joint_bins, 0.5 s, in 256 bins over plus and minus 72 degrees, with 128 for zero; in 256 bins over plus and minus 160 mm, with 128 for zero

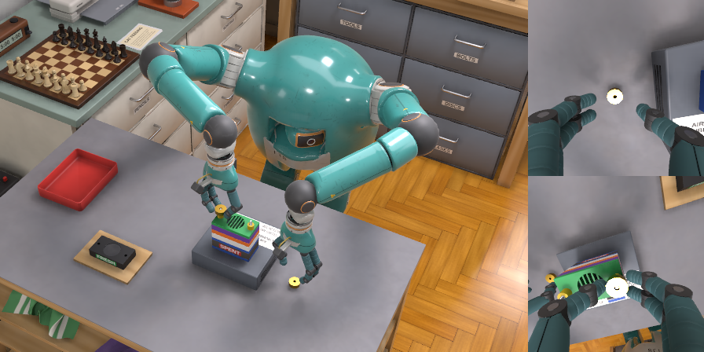R joints 148 49 -102 79 123 -87 168, 548 -71 165, 0 0 -100, -38 -92 0, 24, tips 0 -20 145, 12 21 146, -12 21 146. L joints 142 53 -113 83 121 -74 116, 576 125 64, 0 1 -100, -39 -92 -1, 51, tips 0 35 146, 12 -33 147, -12 -33 147. Torso joints 370. Base. Camera 1637 357 1366, -70 -21 -68, -32 95 3

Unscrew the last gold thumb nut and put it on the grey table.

128 128 128 128 128 128 128 7 128 135 123 128 124 125 128 124 125 126 131 141 126 124 116 35 145 128 128 128 128 128 128 128 128 128 128 128 128 128
